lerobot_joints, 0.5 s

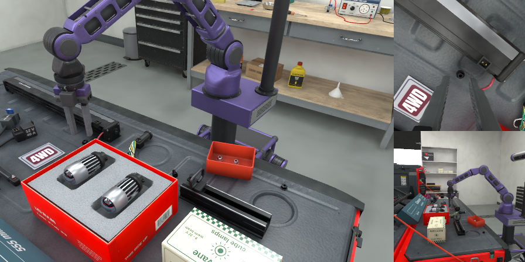R joints 12 37 2 81 -1 62 -44, 581 -100 913, 0 0 -100, -57 82 0, 32. Torso joints 43. Camera 936 556 1376, -67 -49 -55, -61 79 3
{"j1.pos": 11.6, "j2.pos": 36.9, "j3.pos": 2.0, "j4.pos": 81.3, "j5.pos": -1.1, "j6.pos": 61.8, "j7.pos": -43.9, "grip.pos": 40, "t1.pos": 43.3}

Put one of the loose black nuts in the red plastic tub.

{"j1.pos": 11.7, "j2.pos": 37.3, "j3.pos": 2.3, "j4.pos": 82.1, "j5.pos": -1.3, "j6.pos": 60.5, "j7.pos": -44.8, "grip.pos": 40, "t1.pos": 43.3}
